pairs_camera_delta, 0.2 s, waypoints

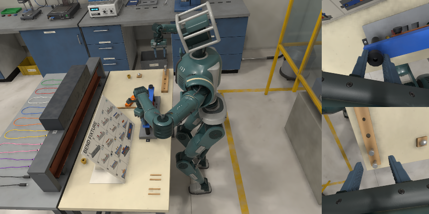R -4 -384 1733, 10 74 67, -99 3 11, 54. L -88 80 1355, 9 74 67, 56 -59 58, 30. Base. Camera 1099, -9 -74 -67

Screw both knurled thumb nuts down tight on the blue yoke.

R: position x=-5 y=+10 z=-11 rotation rx=-0.1 ry=-0.1 rz=+0.7 grip=-6 | L: position x=+0 y=+1 z=+1 rotation rx=+0.1 ry=-0.2 rz=+0.0 grip=-29 | base forward=+0 left=-1 turn_left=+0.0
